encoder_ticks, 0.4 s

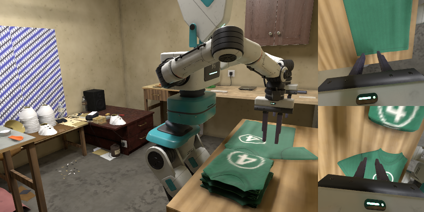R joints 113 25 -119 105 -73 68 -19, 424 -96 855, 0 0 -100, -100 -1 0, 32. L joints 107 60 -112 112 -84 80 -40, 422 285 856, 0 0 -100, -100 0 0, 46. Torso joints 293. Base. Camera 516 -1007 1212, -55 80 -24, 83 55 -4
3337,2331,697,3247,1217,2817,1832,32,3268,2729,776,3321,1088,2964,1592,46,293,0,0,2048

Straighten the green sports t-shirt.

3307,2323,681,3244,1185,2790,1845,46,3235,2726,765,3319,1059,2931,1597,46,293,0,0,2048
